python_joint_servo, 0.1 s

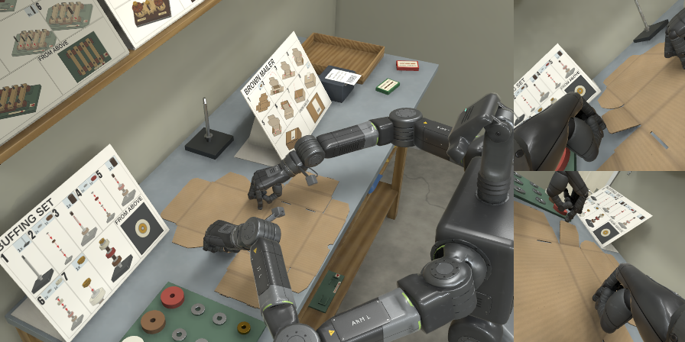R joints 83 27 -82 81 67 -38 14, 630 1 14, 20 20 -96, 68 68 28, 0, tips 21 44 80, 18 46 124, 6 44 75, -10 41 66, -22 38 60. L joints 78 52 -70 104 43 -60 50, 609 230 55, 27 -2 -96, -96 12 -27, 0, tips 21 -44 80, 17 -47 124, 6 -43 74, -10 -40 66, -22 -38 60. Torso joints 223. Base. Camera -55 1043 1177, 43 -64 -64, -85 -52 -4
right.servo_j([1.456, 0.465, -1.434, 1.412, 1.172, -0.660, 0.249])
right.gripper.move(0.000)
right.move_thumb(0.021, 0.044, 0.080)
right.move_index(0.018, 0.046, 0.124)
right.move_middle(0.006, 0.044, 0.075)
right.move_ring(-0.010, 0.041, 0.066)
right.move_little(-0.022, 0.038, 0.060)
left.servo_j([1.363, 0.916, -1.225, 1.807, 0.744, -1.045, 0.866])
left.gripper.move(0.000)
left.move_thumb(0.021, -0.044, 0.080)
left.move_index(0.017, -0.047, 0.124)
left.move_middle(0.006, -0.043, 0.074)
left.move_ring(-0.010, -0.040, 0.066)
left.move_little(-0.022, -0.038, 0.060)
torso.move(0.223)
base.move(0.000, 0.000, 0.000)

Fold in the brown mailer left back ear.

right.servo_j([1.445, 0.458, -1.444, 1.400, 1.170, -0.660, 0.246])
right.move_thumb(0.021, 0.044, 0.081)
right.move_index(0.016, 0.054, 0.127)
left.servo_j([1.396, 0.877, -1.223, 1.781, 0.843, -1.003, 0.748])
left.move_thumb(0.021, -0.045, 0.081)
left.move_index(0.017, -0.050, 0.125)
